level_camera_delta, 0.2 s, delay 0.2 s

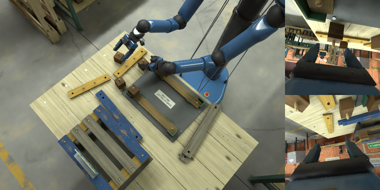R -141 1121 744, -66 61 -44, 55 -1 -84, 81. L 34 1222 754, -52 62 58, -74 0 -67, 81. Base. Camera 1328, 0 92 39, 100 0 0

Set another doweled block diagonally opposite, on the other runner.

R491498523500503500500 L483511512500500501500 B500500500
